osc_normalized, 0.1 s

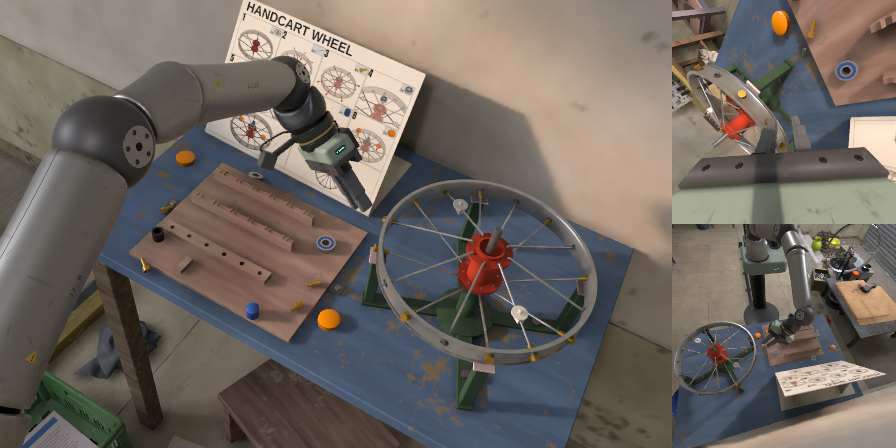R 728 -71 143, -1 -66 -75, 45 67 -59, 20. Camera 37 -334 916, 61 26 -75, 48 -87 9

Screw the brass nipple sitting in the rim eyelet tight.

[0.000, 0.002, -0.003, -0.073, 0.220, 0.213, 0.64]
